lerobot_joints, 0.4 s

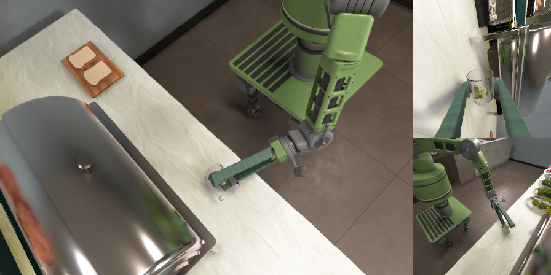R joints 58 86 76 -121 64 -109, 256 -773 70, -36 -89 -27, -4 -28 96, 77. Torso joints 96. Camera 507 -902 927, -41 21 -89, 66 74 -14
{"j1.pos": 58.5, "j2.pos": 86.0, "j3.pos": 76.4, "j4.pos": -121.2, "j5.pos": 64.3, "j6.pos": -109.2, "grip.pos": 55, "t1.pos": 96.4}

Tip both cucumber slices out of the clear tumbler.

{"j1.pos": 58.6, "j2.pos": 85.8, "j3.pos": 76.6, "j4.pos": -121.2, "j5.pos": 64.0, "j6.pos": -119.2, "grip.pos": 46, "t1.pos": 96.5}
